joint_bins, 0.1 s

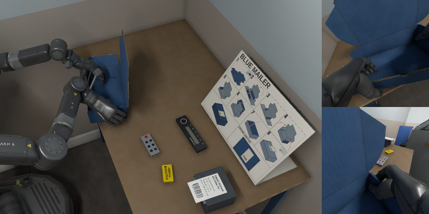R joints 51 17 -69 74 2 -99 145, 591 -185 895, 55 -3 -84, 7 -100 7, 3, tips 22 40 123, 20 61 126, 4 54 125, -12 51 121, -28 54 109. L joints 41 10 -35 71 31 -63 19, 586 43 886, -7 -23 -97, -97 25 1, 56, tips 15 -11 125, 21 -82 125, 4 -82 125, -12 -83 122, -28 -85 109. Torso joints 385. Base. Camera 243 -924 1941, 38 50 -78, 80 -60 0

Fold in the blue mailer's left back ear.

128 128 128 128 128 128 128 0 128 128 128 128 128 128 128 128 128 128 128 128 128 128 128 130 134 131 122 137 130 118 144 128 128 128 128 128 128 128 128 128 128 128 128 128 128 128 128 128 128 128
